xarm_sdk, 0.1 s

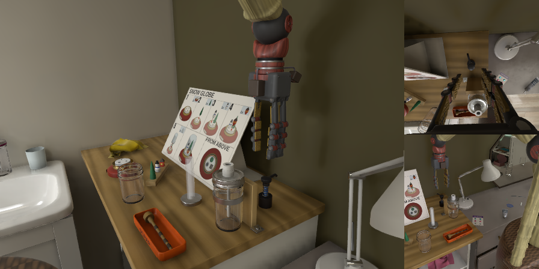R 618 257 168, -2 -1 -100, 7 -100 0, 51. Camera 213 -225 382, 42 87 -28, 90 -44 -3
arm.set_servo_cartesian([617.6, 257.4, 168.1, 179.8, 1.2, 4.0])
arm.set_gripper_position(331)

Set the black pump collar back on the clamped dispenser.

arm.set_servo_cartesian([625.2, 258.2, 124.0, 180.2, 0.8, 11.0])
